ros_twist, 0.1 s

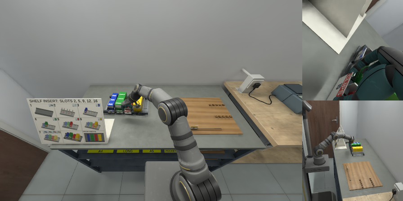R 506 334 78, -1 1 -100, 6 100 1, 30, tips 13 10 104, 13 67 106, 5 38 53. Base. Head 0 46. Camera 21 159 682, 70 0 -72, 0 -100 0

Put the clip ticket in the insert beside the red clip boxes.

twist: {linear: {x: 0.000, y: 0.000, z: 0.000}, angular: {x: 0.00, y: 0.00, z: 0.00}}
gripper: {position: 0.015}
thumb: {thumb_x: 0.000, thumb_y: 0.000, thumb_z: 0.000}
index: {index_x: 0.000, index_y: 0.000, index_z: 0.000}
middle: {middle_x: 0.000, middle_y: 0.000, middle_z: 0.000}
cmd_vel: {linear: {x: 0.000, y: 0.000}, angular: {z: 0.00}}
head: {pan: 0.00, tilt: 0.00}
